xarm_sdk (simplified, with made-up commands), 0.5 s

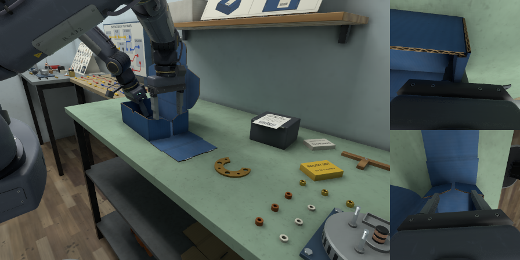R 528 -116 87, 0 0 -100, -100 6 0, 79. L 571 114 21, 38 -3 -92, 9 100 0, 10. Base. Camera 120 -695 315, 62 68 -38, 74 -67 0
right.set_servo_cartesian([528.1, -116.4, 87.1, -179.9, 0.0, -93.3])
right.set_gripper_position(610)
left.set_servo_cartesian([571.3, 114.1, 20.9, 179.8, 22.3, 174.8])
left.set_gripper_position(78)
base.move(0.0, 0.0, 0.0)

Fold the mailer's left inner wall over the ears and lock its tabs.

right.set_servo_cartesian([527.5, -116.7, 79.7, -180.0, -0.1, -93.2])
right.set_gripper_position(613)
left.set_servo_cartesian([571.9, 113.1, 3.8, 179.9, 23.1, 174.8])
left.set_gripper_position(70)
